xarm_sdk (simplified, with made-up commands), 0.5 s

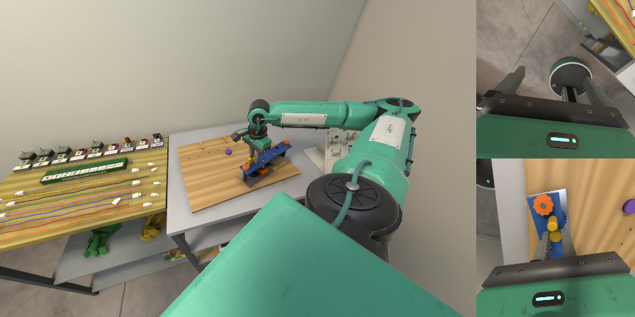R 398 -453 117, 0 0 -100, 99 -11 0, 21. L 534 299 267, 0 0 -100, 0 -100 0, 110. Base. Head -46 44. Camera 111 -59 583, 50 -51 -70, -72 -70 0
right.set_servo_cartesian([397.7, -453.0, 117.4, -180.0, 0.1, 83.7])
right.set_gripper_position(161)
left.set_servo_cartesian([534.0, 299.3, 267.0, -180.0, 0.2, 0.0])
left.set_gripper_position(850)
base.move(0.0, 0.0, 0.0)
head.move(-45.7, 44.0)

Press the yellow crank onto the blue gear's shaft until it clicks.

right.set_servo_cartesian([397.0, -452.6, 103.7, -179.9, 0.0, 83.7])
right.set_gripper_position(0)
left.set_servo_cartesian([534.2, 300.0, 266.7, -180.0, 0.1, 0.0])
